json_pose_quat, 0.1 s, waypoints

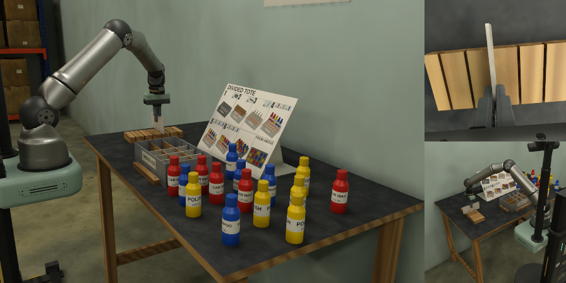R 561 308 87, 0 0 -100, -100 6 0, 2. Base. Camera -96 -1261 482, 50 82 -28, 86 -52 1
{"arm": {"position": [0.561, 0.308, 0.087], "rotation": [0.001, -0.687, 0.727, 0.002], "gripper": 0.002}, "base": [0.000, 0.000, 0.000]}

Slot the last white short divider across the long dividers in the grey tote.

{"arm": {"position": [0.539, 0.251, 0.137], "rotation": [0.003, -0.615, 0.789, 0.000], "gripper": 0.000}}
